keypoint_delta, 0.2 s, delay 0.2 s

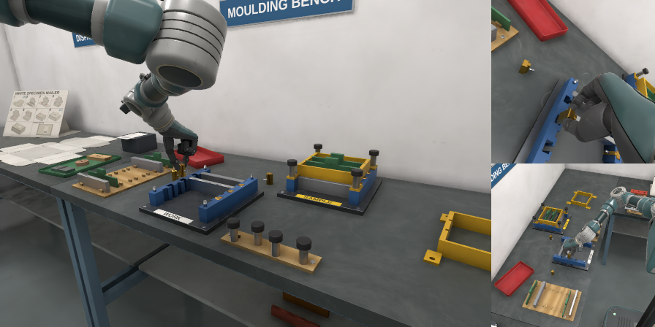R -193 251 797, 0 100 0, 55 0 84, 4, tips 15 35 124, 15 61 125, 7 45 63, -10 43 56, -22 42 51. Base. Camera 347, -1 30 95, 100 3 0

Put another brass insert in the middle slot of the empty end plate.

R499502499504500504499500497t501511497i501489496m500500500r500500500l500500500 B500500500
